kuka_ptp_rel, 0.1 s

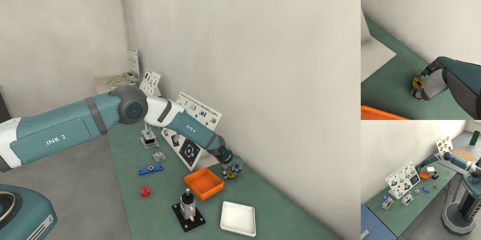R joints 49 71 61 10 10, 562 -543 17, 9 6 -99, 55 -84 0, 21, tips 15 21 124, 15 71 125, 6 44 69. Torso joints 715. Base. Camera -127 -463 587, 89 18 -41, 19 -98 -3

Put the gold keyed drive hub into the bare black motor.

GRIP(5.7)
SET_thumb({thumb_x 0.0, thumb_y 3.8, thumb_z -0.9})
SET_index({index_x 0.4, index_y -2.8, index_z -0.3})
